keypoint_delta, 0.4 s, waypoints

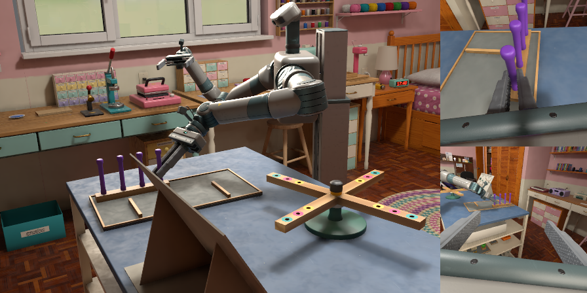R -245 256 2204, -16 10 -98, -98 5 17, 128. L -213 484 1329, -63 57 -52, -64 0 77, 13. Base. Camera 548, -1 29 96, 100 4 0

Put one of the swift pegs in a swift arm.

R500500500500500500500500500 L505447496509500491492500511 B500499500
